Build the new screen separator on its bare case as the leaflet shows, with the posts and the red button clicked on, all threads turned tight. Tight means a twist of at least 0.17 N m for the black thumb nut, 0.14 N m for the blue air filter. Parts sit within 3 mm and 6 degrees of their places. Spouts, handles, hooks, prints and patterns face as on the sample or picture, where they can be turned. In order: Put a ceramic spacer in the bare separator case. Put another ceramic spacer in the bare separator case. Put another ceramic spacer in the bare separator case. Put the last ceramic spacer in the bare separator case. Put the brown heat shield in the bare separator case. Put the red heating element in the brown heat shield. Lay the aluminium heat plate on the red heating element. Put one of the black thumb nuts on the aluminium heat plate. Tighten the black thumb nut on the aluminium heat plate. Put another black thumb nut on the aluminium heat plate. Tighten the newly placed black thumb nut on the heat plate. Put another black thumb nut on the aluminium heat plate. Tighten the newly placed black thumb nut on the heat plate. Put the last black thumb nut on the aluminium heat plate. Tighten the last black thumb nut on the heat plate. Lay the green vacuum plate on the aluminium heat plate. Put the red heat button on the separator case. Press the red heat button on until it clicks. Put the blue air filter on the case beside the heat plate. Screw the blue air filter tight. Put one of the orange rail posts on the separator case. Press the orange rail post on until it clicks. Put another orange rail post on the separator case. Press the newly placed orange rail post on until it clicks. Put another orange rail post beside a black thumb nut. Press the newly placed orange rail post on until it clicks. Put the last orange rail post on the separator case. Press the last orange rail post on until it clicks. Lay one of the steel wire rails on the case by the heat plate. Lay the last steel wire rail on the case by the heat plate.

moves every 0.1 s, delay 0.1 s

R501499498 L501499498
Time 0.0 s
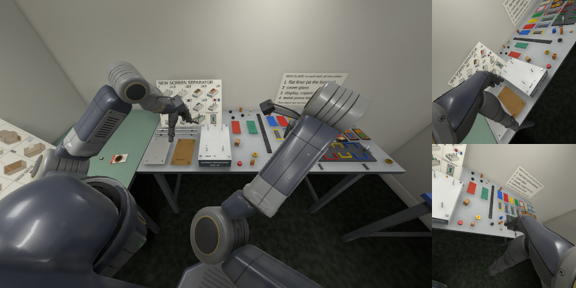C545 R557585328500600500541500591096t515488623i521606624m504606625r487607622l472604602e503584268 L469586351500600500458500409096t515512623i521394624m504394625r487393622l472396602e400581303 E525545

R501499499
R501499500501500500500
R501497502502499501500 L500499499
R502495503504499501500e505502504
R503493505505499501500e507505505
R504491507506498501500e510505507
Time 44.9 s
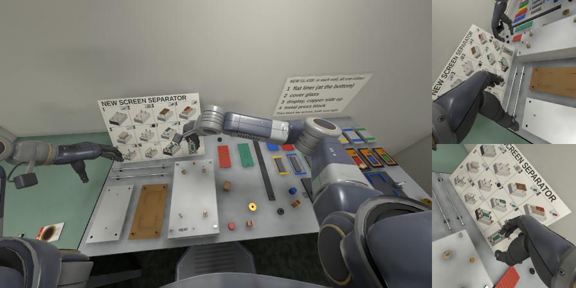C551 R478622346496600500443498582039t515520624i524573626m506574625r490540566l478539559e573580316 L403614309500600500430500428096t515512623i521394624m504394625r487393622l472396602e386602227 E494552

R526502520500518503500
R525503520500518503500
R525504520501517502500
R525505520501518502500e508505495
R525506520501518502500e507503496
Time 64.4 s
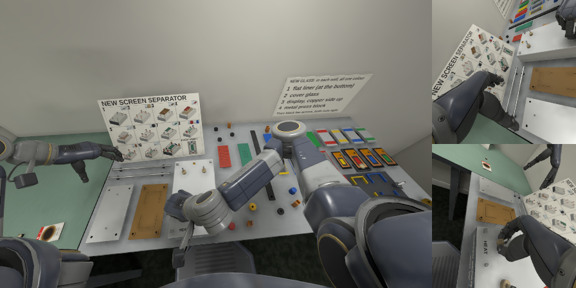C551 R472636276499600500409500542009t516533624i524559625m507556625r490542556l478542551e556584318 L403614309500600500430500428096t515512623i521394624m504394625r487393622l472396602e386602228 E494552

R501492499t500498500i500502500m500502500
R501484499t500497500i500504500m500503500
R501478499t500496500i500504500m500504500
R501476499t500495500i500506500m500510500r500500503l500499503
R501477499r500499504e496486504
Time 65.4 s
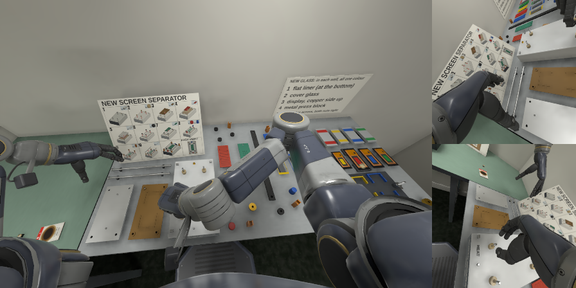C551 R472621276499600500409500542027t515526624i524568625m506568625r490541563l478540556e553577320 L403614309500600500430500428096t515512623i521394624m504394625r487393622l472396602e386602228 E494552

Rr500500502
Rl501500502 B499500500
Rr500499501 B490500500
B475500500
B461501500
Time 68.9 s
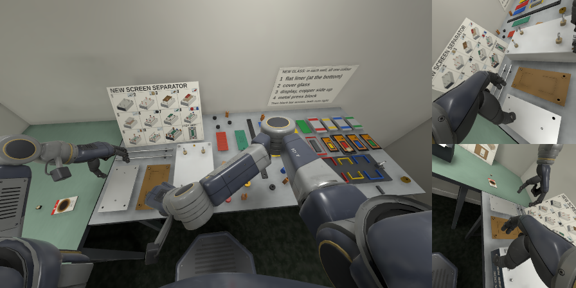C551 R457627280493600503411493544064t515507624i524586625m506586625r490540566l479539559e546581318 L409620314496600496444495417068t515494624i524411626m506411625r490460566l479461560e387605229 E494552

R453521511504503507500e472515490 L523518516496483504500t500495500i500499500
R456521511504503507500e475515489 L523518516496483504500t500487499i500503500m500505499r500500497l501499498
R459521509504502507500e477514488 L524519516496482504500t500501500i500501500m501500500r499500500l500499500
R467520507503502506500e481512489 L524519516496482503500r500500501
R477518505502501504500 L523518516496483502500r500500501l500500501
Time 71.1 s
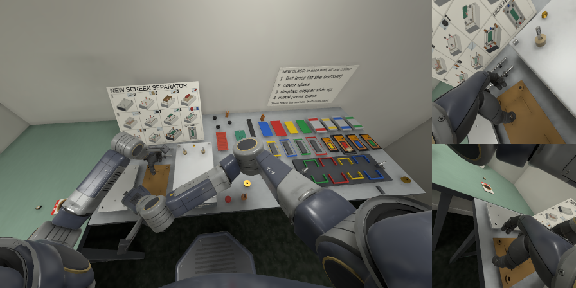C551 R427649287480597511415477547064t515507624i524586625m506586625r490540566l479539559e528594309 L432648331494597475505475403064t515493624i524414626m507414625r490460566l479461560e397613254 E494552

R501505501 L501505498
R501502502500501500500 L502501497
R501502504 L502501494
R501502506500500500500 L501501493
R501501508t498501501 L501501492i500502500
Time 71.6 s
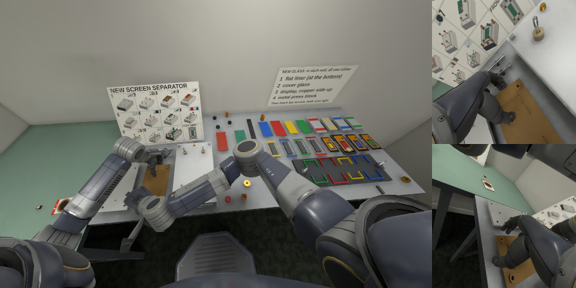C551 R427652288480597511415477548065t516506624i524586625m506586625r490540566l479539559e528595308 L432651330494597476506476403065t515493624i524412625m507414625r490460566l479461560e397614252 E494552

R500501509t496502501 L501501493i500503500
Rt495503501 L501501494
R501502505 Li500504500
Rt493506500 Li500505500m499503500
Rt492506499 Li500506500m499504500
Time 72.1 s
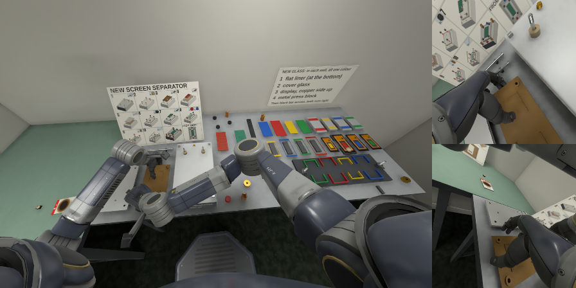C551 R426651290480597510415478548067t519504625i524586625m506586625r490540566l479539559e528595309 L432651328494597476506476403067t515493624i524411625m507411625r490460566l479461560e398615249 E494552

Rt491507499 Li500507500m500505500
R502500504t491508499 L501498498m500505500
R502495504t490508499e500495503 L501494497i500507500m500505500
R503487505t490508499e502490506 L503487498i500507500m500506500
R506477505t489509499 L506478498i499508500
R511469506 L511471499i499509500
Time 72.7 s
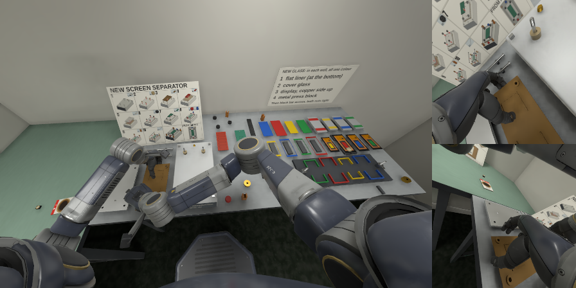C551 R427650290480597510415478548066t518505624i524586625m506586625r490540566l479539559e529593310 L432649328495597476506476403067t515493624i524411625m506411625r490460566l479461560e397614250 E494552

R516465508t489509500 L516466500499499500500m500507499e496486526
R519464510t489510500e517479514 L520465502i499510500m500508499e497483531
R522464510e520478514 L523465502
R525466511t489510499e524481512 L525468502
R528470511502499499500t488510499e528482511 L528472502i500510501m500508500
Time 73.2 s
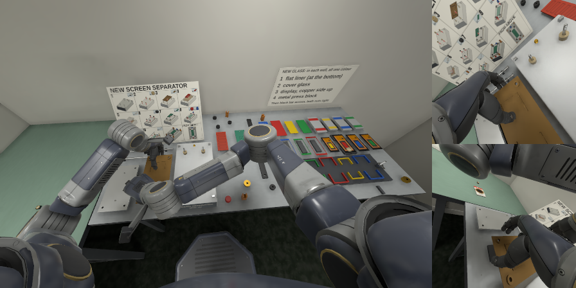C551 R435632291479597510415477548065t517506625i524586625m506586625r490540566l479539559e536585315 L440631330495597476507476403066t515493624i524412625m506412625r490460566l479461560e396606264 E494552

R531476512t488511498e533484510 L532477503i500511501
R536482513501499500500e540488507 L535483504499499500500m500509499
R539487514501499500500t488511498e545490504 L539489505
R541491515t487511498e548492500 L541493506i499512500
R541495515502498500500e551492496 L541496505499500500500m499509499
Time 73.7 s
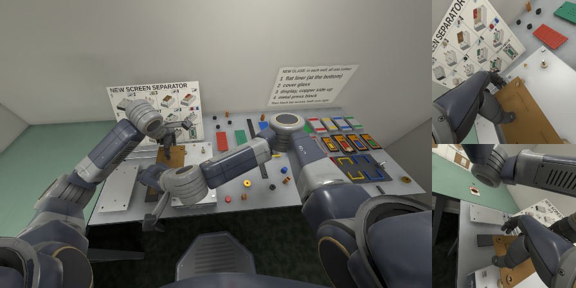C551 R452621296479597510415477547064t517507624i524586625m506586625r490540566l479539559e553578319 L457620334495597476508476403066t515493624i524412626m507412625r490460566l479461560e403599282 E494552

R540498514e553491493 L540499504499499500500i499512499
R534502513t486511498e546493491 L534503503
R525505511501499499500e534497490 L525507501m500509499
R515507508t486512498e520500492 L515509498
R506507506 L507508496m500509499
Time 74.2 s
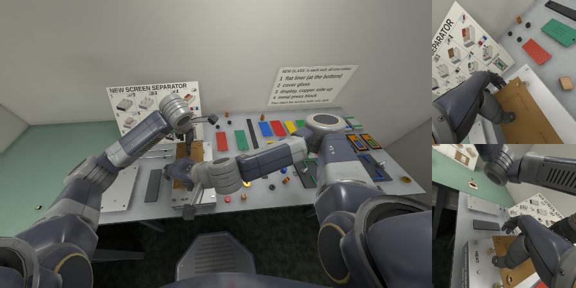C551 R470621300479597509414477546065t516506624i524586625m506586625r490540566l479539559e576577315 L474621339495597476510477403065t515493624i524413625m506413625r490460566l479461560e415596293 E494552

R501504505 L502506495i499512499
Rt486512499 Lm500509499
Rt486513499
Lm500509499
hold
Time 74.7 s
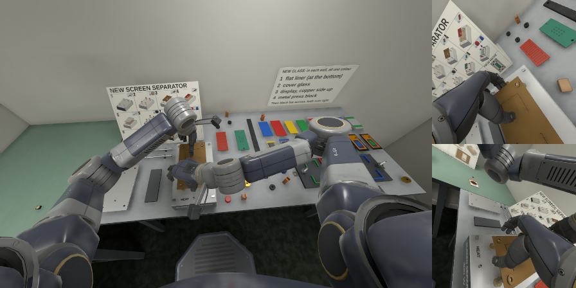C551 R472623300479597509414477546065t515506625i524586625m506586625r490540566l479539559e578578314 L476623339495597476510477403064t515493624i524414625m506414625r490460566l479461560e416597293 E494552

R501500506502500500500t486513498 L502502495498501500500
R500501507 L503504496i499512500
R500501507501500500500t486513497 L503504496498502500500
hold
hold
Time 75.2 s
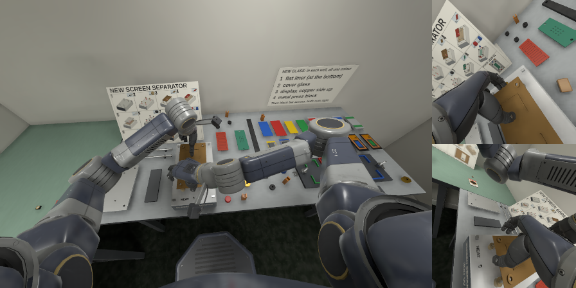C551 R472624300479597508414477547063t515508625i524586625m506586625r490540566l479539559e578579314 L476624340495597475508476403065t515493624i523414625m506414625r490460566l479461560e416597293 E494552

hold
R501500506
R501501505 L502502493499500500500
R501503505 L502503493
R501503505503499500500t486511498 L501504494i500512500
R501504506 L501505494
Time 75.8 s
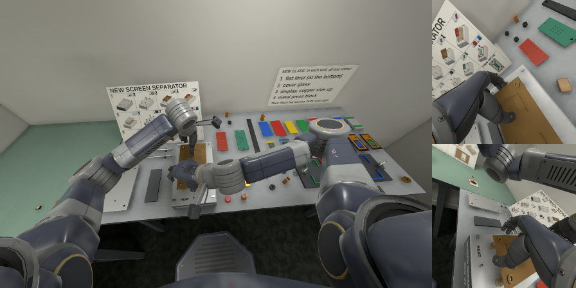C551 R472625300479597508414478547063t515508624i524586625m506586625r490540566l479539559e578579314 L476624340495597476509476403065t515493624i523414625m506414625r490460566l479461560e416597293 E494552

R501505506 L502507494498500500500
R501506506 L502508494
R501507506 L502509494
R501508506 L502509494
R500508506 L501509494
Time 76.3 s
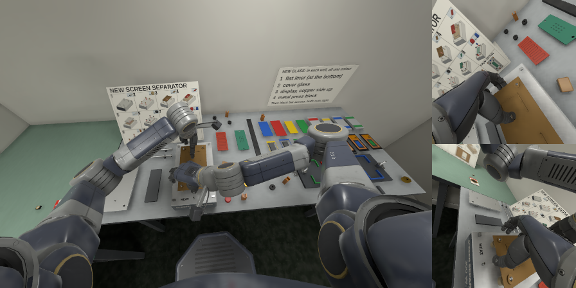C551 R472628300478597509414477546064t515507624i524586625m506586625r490540566l479539559e579582313 L476628340495597475509476403065t515493624i524413625m506413625r490460566l479461560e416599292 E494552

R500507506 L501509494i499513500
R501506506 L501508496m500505500
R501505506t489511498 L501506498i499506500m500495501
Li499505500m500493501
Li499503500m500494500
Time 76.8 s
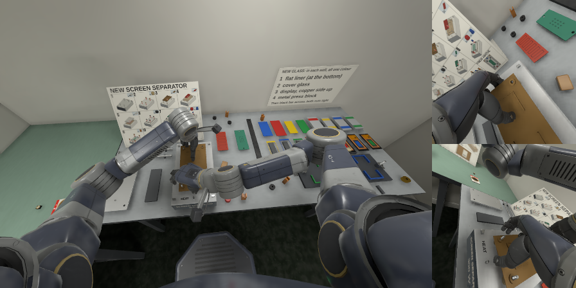C551 R472632301478597509414477546063t513508624i524586625m506586625r490540566l479539559e580585312 L476632339495596474509475404058t515493624i524419626m506420625r490460566l479461560e416601291 E494552

Rt490509498 Li499503500
Rt490509499 Li499502500
Rt490506499i500503500m500503500 Lt500503500i500499500m500496500
R501499503t490499500i500509500m500508500 L500500500t500509500i500493500m500491500
R501499500t491497499e500495502 L500500503t500509500i500492500
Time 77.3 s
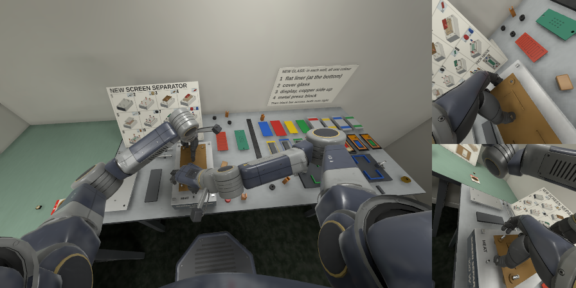C551 R472632301478597509414477546063t513509624i524586625m506587625r490540566l479539559e580585312 L476632339495596474509474404064t515493624i523416626m506413625r490460566l479461560e416601290 E494552

R501499497t492496499 L500499506t500505500i500492500
R502499495t494496499 L500498507i500494500m500499500
R502498495t497495500 L500497504i501497500
R501495496t501496500 L500495501i501500500
R500489498t507497501 L500489499
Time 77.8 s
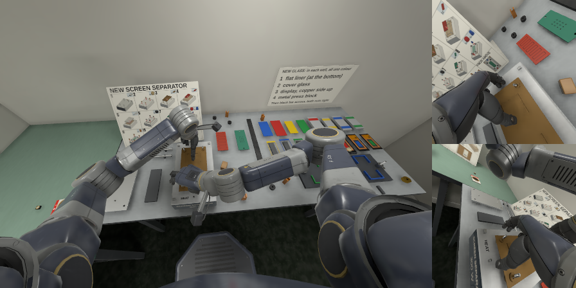C551 R472632299479597510414476546078t505501624i524595625m506594625r490540566l479539559e579585312 L476631341495596474509474404081t515501624i524405626m506406625r490460566l479461560e417600291 E494552

R500484499t509498500 L500484499i500501500
R500483499t507499500 L500482499e500489507
R500484498 L500484499
R500490498 L500490499
R500497499
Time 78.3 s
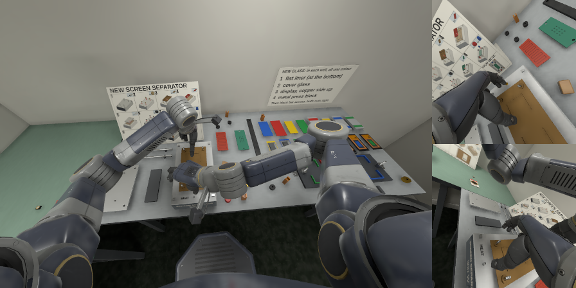C551 R472624299479597510414476545080t515499624i524595625m506594625r490540566l479539559e578581313 L476624342495596474509475404080t515501624i524406626m506406625r490460566l479461560e417597294 E494552

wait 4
R499500499 L499500499
hold
L500500499
hold
hold
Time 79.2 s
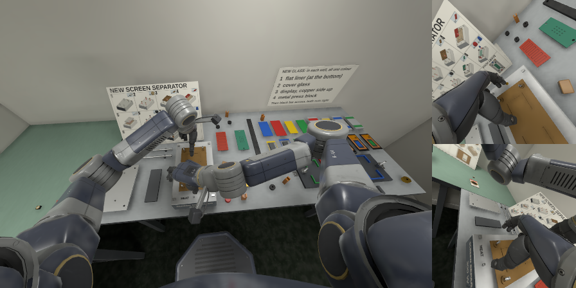C551 R472624299479597510414476545080t515499624i524595625m506594625r490540566l479539559e578580314 L476624342495596474509474404080t515501624i524406626m506406625r490460566l479461560e417596294 E494552

R502498503500499499500t500504501i500497501m500499500 L495498497501501500500
R505495508499498499500t500512501i499493501m500495500r500500498l500500499 L489496494502504500500
R509494518499496498500t500505501i500497501m500498500r500501500l500499500e518474498 L479494489502507499500
R513494527499494498500t501511500i499494500m500494500r500501498l500500498e524461496 L470492485503510499500
R518495535499492497500t500495499i500502499m500501500r500500501l500500501e525451493 L460491481504513499500
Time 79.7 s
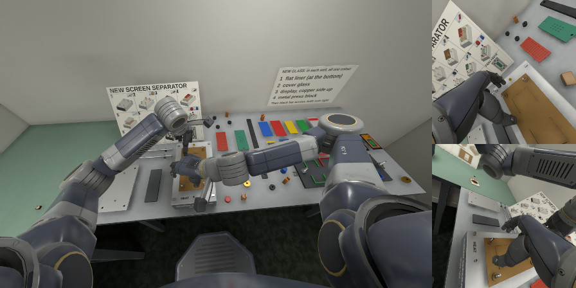C551 R474622303480598509412479542068t515507625i524590626m506591625r490540565l479539559e582574313 L471623339494597476503476403080t515501625i524406626m506406625r490460566l479461560e412598290 E494552

R521498540499490496500 L454491478504515498500
R520500541499491497500e510451492 L455493479504515498500
R518500540499492497500e508478493 L459495480504514498500
R519501540499492497500e511512494 L459495480503514498500
R521503542499491497500e512537496 L456494480503515498500
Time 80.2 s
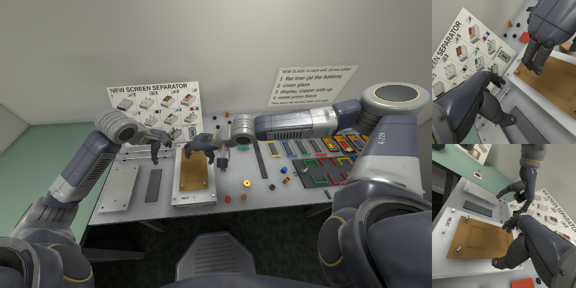C551 R486622327486599504405486527074t515503624i524592625m506592625r490540566l479539560e592551310 L446619328493599487474486405080t515501625i524406626m506406625r490460566l479461560e395603267 E494552

R522505543499489496500e504540498 L453494478504516498500
R522506543499489496500e496529502 L451495477504516497500
R521509542500489496500e490521505 L450495477503516497500
R520514541500490496500e484519508 L449495477503517496500
R520518541501491496500e479518510 L453495479503516497500
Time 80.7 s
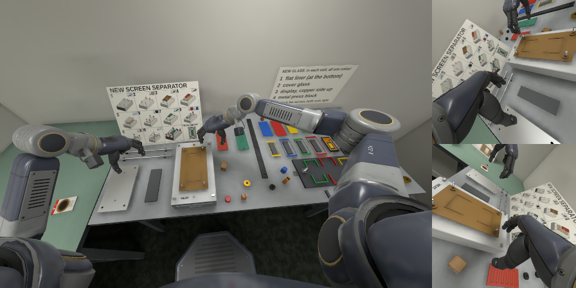C551 R498625351493600500401493509074t515502624i524592625m506592625r490540566l479539560e593568309 L420616317496600496446494416080t515501625i524406626m506406625r490460566l479461560e389607240 E494552

R520523540501491496500e475515511 L461497482502513497500
R519527536501492496500e472513512 L471498486501510498500
R517529532501493497500e471513510 L481499491501507499500
R513528524501495498500 L491499494
R509523516501497498500 L497499497500501500500
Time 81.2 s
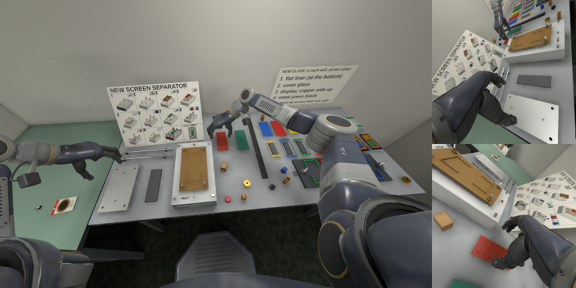C551 R507640371499600499400498494074t515502624i524592625m506592625r490540566l479539560e580576314 L403615310500600500431500428080t515501625i524406626m506406625r490460566l479461560e389606230 E494552

R506516508501498499500
R503509503
hold
hold
R501499499
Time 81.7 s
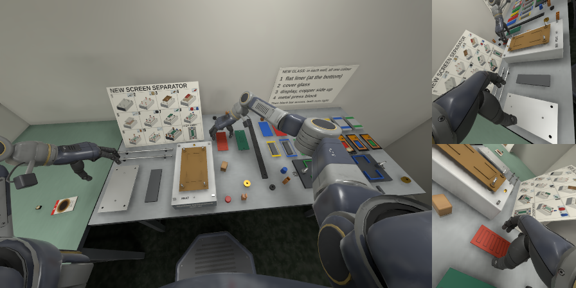C551 R509646374500600500400500491074t515502624i524592625m506592625r490540566l479539560e573580316 L402615309500600500431500428080t515501625i524406626m506406625r490460566l479461560e389606230 E494552

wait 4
R501499499 L502499499
hold
hold
hold
R501503499t500505500i500495500m500495500
R501508499
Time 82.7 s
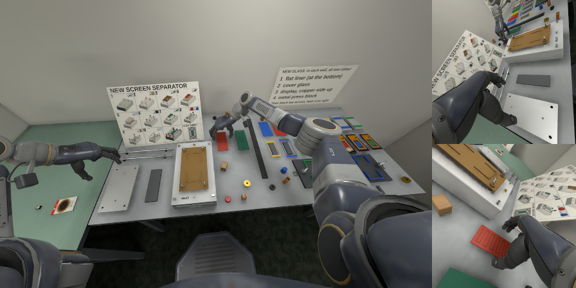C551 R509646374500600500400500491074t515502624i524591625m506591625r490540566l479539560e573580316 L402615309500600500431500428080t515501625i524406626m506406625r490460566l479461560e389606230 E494552

R501513498t500502500i500498500m500499500
R500514498t500511500i500495500m500496499r500500499l500500499
R500512498t500501500i500499500m500499500r500500501l501500500
R501507499
Rr500500501
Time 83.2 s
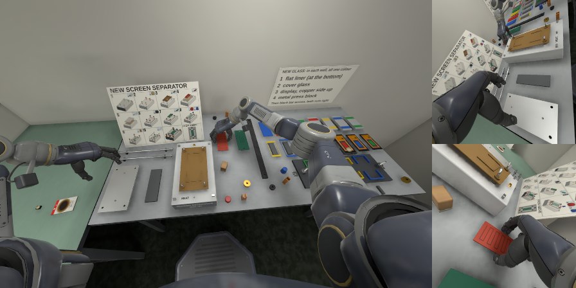C551 R509653374500600500400500491060t515510624i524585625m506586625r490540566l479539559e571584315 L402615309500600500431500428080t515501625i524406626m506406625r490460566l479461560e389606230 E494552

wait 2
Rt500505500i500494500m500495500
hold
Rt500505500i500495500m500495500
Rt500503500i500499500m500499500r500500499
Rt500508499i500496500m500497499r500500498l500500498
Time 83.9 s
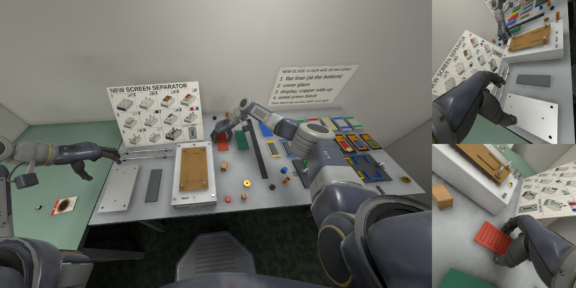C551 R509653374500600500400500491055t515512624i524581625m506582625r490540566l479539560e571584315 L402615309500600500431500428080t515501625i524406626m506406625r490460566l479461560e389606230 E494552

Rt501514499i500494500m500494499r500500497
Rt501514499i499493500r500500497l500500497
Rt501514499i499491500m500492499r500500497
Rt501512499i499492499m500493499r500500497l501500497
Rt501509499i500494499m500495499r500500497
Rt500507499i500496499m500497499r500500497l500501498
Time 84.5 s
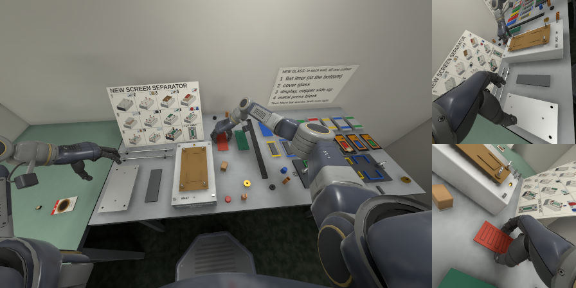C551 R509653374500600500400500491051t515514624i523580626m507580625r490540562l479539556e571584315 L402615309500600500431500428080t515501625i524406626m506406625r490460566l479461560e389606230 E494552

R501498499t500505500i500497500m500498500l500501498
R500494498t500504500i500498500r499501499
R499486496t500505500i500497500r499502500e505490502
R497475493t501508499i500496499m500497499 L501499499
R494466488t501510499i499495500m499496499r500501499l500501500
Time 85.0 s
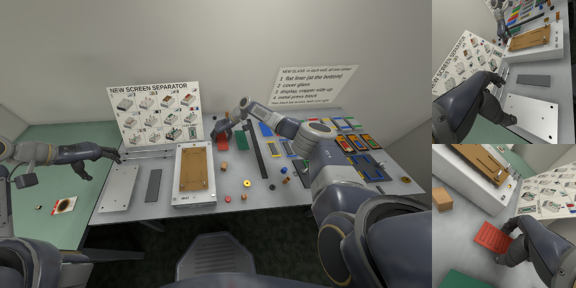C551 R509652374500600500400500491053t515513625i524580625m507581625r490540559l479540553e573582315 L402615309500600500431500428080t515501625i524406626m506406625r490460566l479461560e389606230 E494552

R490461481r500501498l500501499
R486460475t501508499
R482462469e514478499
R479468465t500506500i500496500m500497500e511478499
R477475462e506483500
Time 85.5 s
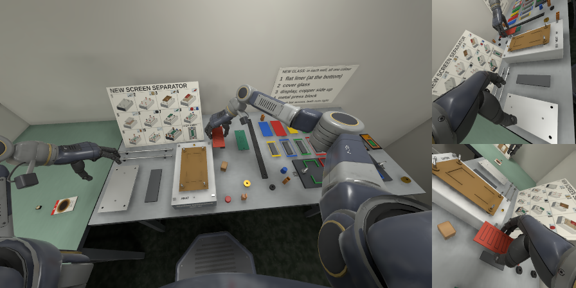C551 R502631363500600500400500491052t515513624i523580626m506580625r490542558l478541552e582572314 L402615309500600500431500428080t515501625i524406626m506406625r490460566l479461560e388606230 E494552

R476482459m501498500r500500501l500499501e505487499
R475488457i500497499e500489501
R474493456t500506499e497491502
R473498454r500500501l501500501e492492504
R475502457t500507499i500496500m499497499e489493505
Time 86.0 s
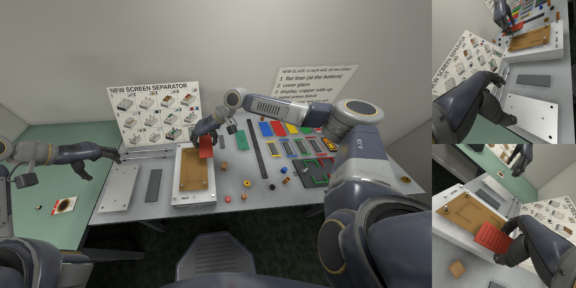C551 R490622343500600500400500491053t515513625i524580625m507581626r490542558l478540553e584564314 L402615309500600500431500428080t515501625i524406626m506406625r490460566l479461560e388606230 E494552

R480506464e488495505
R486509474r500500499l500500499e490499504
R492512485t501507500e491505503
R496511492e494505502
R500508496
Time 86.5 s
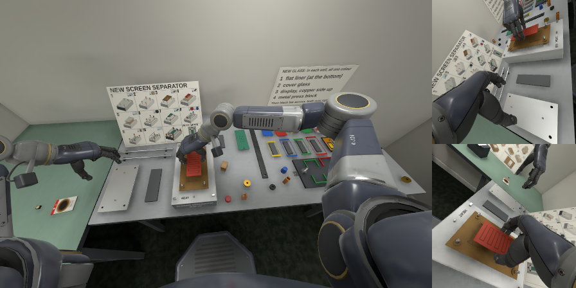C551 R478626324500600500400500491052t515513624i524580625m506580625r490542559l478540553e580562316 L403614309500600500431500428080t515501625i524406626m506406625r490460566l479461560e389606230 E494552

R501504499500499500500
hold
hold
hold
R501501499t500508499l500501500
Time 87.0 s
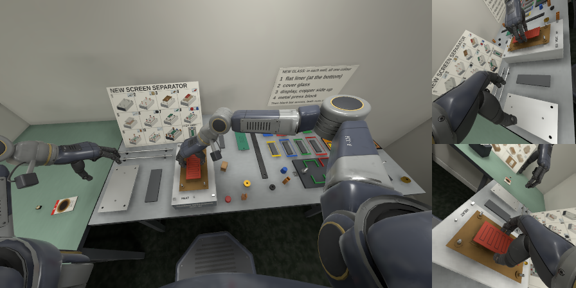C551 R478629323500600500400500490052t515513625i524580625m506580625r490542558l478540553e579563317 L402615309500600500431500428080t515501625i524406626m506406625r490460566l479461560e389606230 E494552

R501503499500501500500
R501504500r500500499
R501504500t500507500m501497500
R501504499
R501504499t500506500
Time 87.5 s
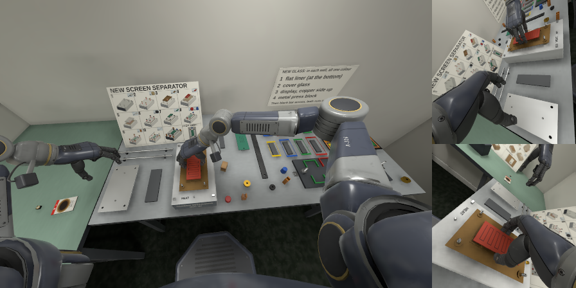C551 R478631324500600500400500491052t515513624i524580625m507581625r490542558l478541553e578564317 L402615309500600500431500428080t515501625i524406626m506406625r490460566l479461560e389606230 E494552

R501503499m500498499r500500501l501499501
Rt501505500i499497500
Rt501507499
Rt501509499i499495500m499496500
Rt501512498i499493499m499495499r500501499l500501499
